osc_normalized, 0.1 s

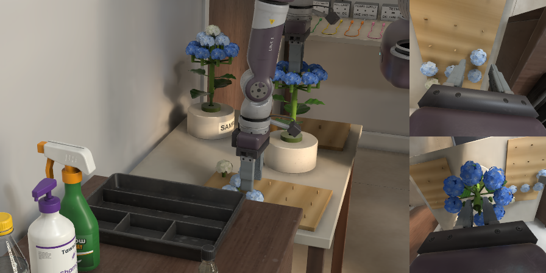R 359 -1 991, -1 0 -100, 0 100 0, 25. L 390 306 801, 1 0 -100, 6 100 0, 54. Base. Camera 88 1640 1446, 28 -89 -37, -95 -30 2

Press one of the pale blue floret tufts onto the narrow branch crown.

[-0.004, 0.004, 0.070, 0.000, 0.000, 0.000, 0.48, 0.000, 0.000, 0.000, 0.000, 0.000, 0.000, -0.14, 0.000, 0.000, 0.000]
